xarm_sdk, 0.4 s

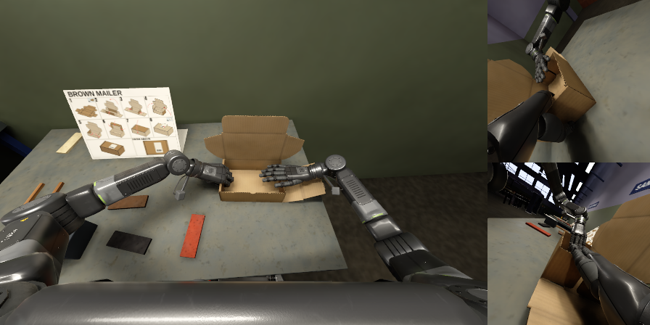R 392 -150 10, -13 48 -87, 10 88 47, 28, tips 51 106 74, 27 143 97, 4 153 102, -17 145 97, -41 125 82. L 409 95 16, 21 -10 -97, 4 100 -9, 6, tips 15 -45 122, 21 -65 124, 4 -68 123, -12 -66 121, -28 -69 109. Base. Head 0 52. Camera 75 2 617, 60 0 -80, 0 -100 0
right.set_servo_cartesian([392.3, -150.4, 9.6, 151.6, -9.0, 178.5])
right.set_gripper_position(245)
right.move_thumb(51.2, 105.5, 73.6)
right.move_index(27.1, 143.1, 96.9)
right.move_middle(4.1, 153.2, 101.7)
right.move_ring(-17.5, 144.6, 97.2)
right.move_little(-40.7, 124.5, 81.6)
left.set_servo_cartesian([408.8, 94.9, 16.3, -174.9, 12.4, 178.5])
left.set_gripper_position(54)
left.move_thumb(14.8, -45.2, 122.4)
left.move_index(20.6, -64.7, 123.9)
left.move_middle(4.2, -67.8, 122.7)
left.move_ring(-12.2, -65.9, 121.1)
left.move_little(-27.6, -69.4, 109.5)
base.move(0.0, 0.0, 0.0)
head.move(0.0, 52.0)

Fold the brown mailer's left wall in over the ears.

right.set_servo_cartesian([389.5, -151.3, 0.0, 152.2, -10.1, 178.5])
right.set_gripper_position(262)
right.move_thumb(51.5, 103.5, 77.2)
right.move_ring(-17.2, 145.2, 97.0)
right.move_little(-41.0, 122.8, 84.3)
left.set_servo_cartesian([406.8, 91.8, 4.6, -171.0, 28.6, 178.3])
left.set_gripper_position(0)
left.move_thumb(14.9, -51.7, 120.4)
left.move_index(20.6, -65.3, 124.8)
left.move_middle(4.1, -71.6, 124.1)
left.move_ring(-12.2, -66.5, 120.7)
left.move_little(-27.7, -69.5, 109.5)
base.move(0.1, 0.1, 0.0)
head.move(-0.1, 51.9)
